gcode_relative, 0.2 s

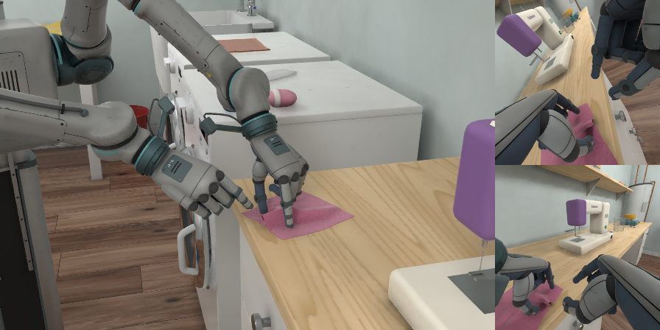R 569 271 871, 1 67 -74, 99 11 11, 8, tips 21 29 122, 21 75 124, 6 28 81, -8 26 73, -17 29 64. L 559 364 824, -3 1 -100, -99 -13 3, 21, tips 21 -22 123, 21 -88 123, 5 -28 81, -8 -26 73, -17 -29 64. Camera 1257 -141 1269, -78 50 -38, 54 84 -1

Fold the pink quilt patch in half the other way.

T1 G91 G1 X0.0 Y0.0 Z0.0 A0.0 B0.0 C0.0 S7.5
T2 G91 G1 X-0.8 Y5.0 Z4.5 A0.0 B0.0 C0.0 S21.4
